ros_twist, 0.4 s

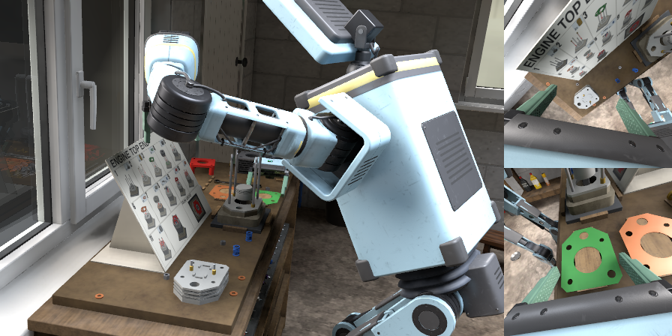R 526 -230 43, -33 70 -64, 91 42 -1, 109. L 439 328 341, -1 0 -100, -51 -86 0, 110. Base. Camera -434 1259 665, 54 -79 -29, -81 -58 7

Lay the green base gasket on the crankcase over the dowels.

right_twist: {linear: {x: -0.001, y: 0.001, z: 0.000}, angular: {x: 0.00, y: 0.00, z: -0.01}}
right_gripper: {position: 0.064}
left_twist: {linear: {x: 0.000, y: 0.000, z: 0.000}, angular: {x: 0.00, y: 0.00, z: 0.00}}
left_gripper: {position: 0.110}
cmd_vel: {linear: {x: 0.000, y: 0.000}, angular: {z: 0.000}}
